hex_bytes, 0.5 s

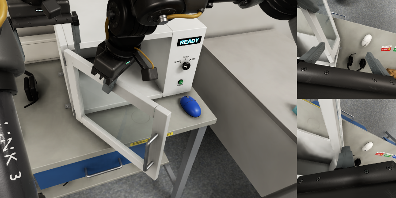R -68 388 447, -26 96 14, -48 0 -88, 0. L -201 318 480, 0 100 0, -93 0 -37, 110. Camera 1450, 5 68 73, 100 -8 0

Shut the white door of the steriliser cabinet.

6493F588592F717B4CF5B7FF8038008008007FF000
